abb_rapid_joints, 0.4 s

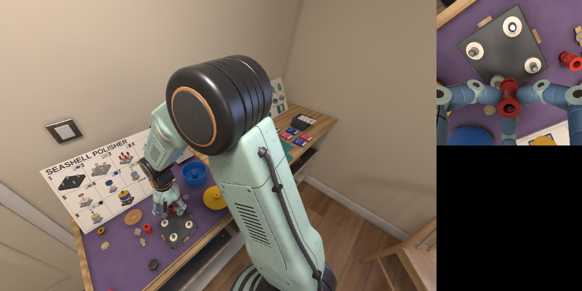R joints -10 20 119 0 36 -20, 407 74 971, 0 1 -100, 86 51 0, 19, tips 0 -18 132, 15 8 133, -16 8 132. Torso joints 308. Base. Camera 34 154 1571, 58 -50 -64, -65 -76 0
MoveAbsJ [-9.8,19.7,118.9,-0.5,36.2,-20.3], vmax, fine, tool0;
g_MoveTo 19.3;
Set_thumb [0.0,-18.2,131.8];
Set_index [15.1,8.2,132.6];
Set_middle [-15.5,8.3,131.9];
Set_torso [307.7];
Set_base [0.0,0.0,0.0];

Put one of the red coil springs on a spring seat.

MoveAbsJ [-5.7,20.8,117.7,-0.6,36.2,-24.4], vmax, fine, tool0;
g_MoveTo 4.7;
Set_thumb [0.0,-14.6,130.0];
Set_index [8.8,4.8,128.6];
Set_middle [-8.9,5.7,128.2];
